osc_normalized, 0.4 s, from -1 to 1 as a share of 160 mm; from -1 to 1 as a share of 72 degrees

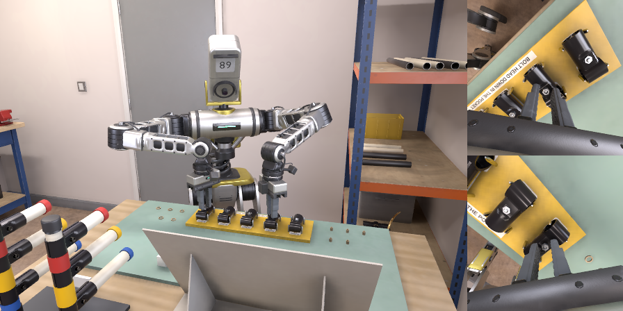R 389 -130 70, 0 0 -100, 52 -85 0, 20. L 501 82 71, 0 0 -100, 99 17 0, 20. Base. Camera 1484 -220 582, -94 17 -29, 18 98 -2

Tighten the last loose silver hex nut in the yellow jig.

[0.000, 0.000, 0.000, 0.000, 0.001, 0.003, 1.00, 0.000, 0.000, 0.000, 0.000, 0.000, 0.000, 1.00, 0.000, 0.000, 0.000]
